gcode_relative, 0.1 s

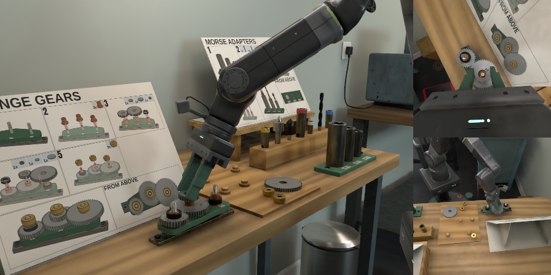R 617 158 66, 37 29 -88, 62 -78 0, 36. Camera 374 917 365, 25 -94 -23, -97 -26 0

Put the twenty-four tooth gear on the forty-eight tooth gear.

G91 G1 X0.0 Y0.0 Z0.0 A0.0 B0.0 C0.0 S23.0
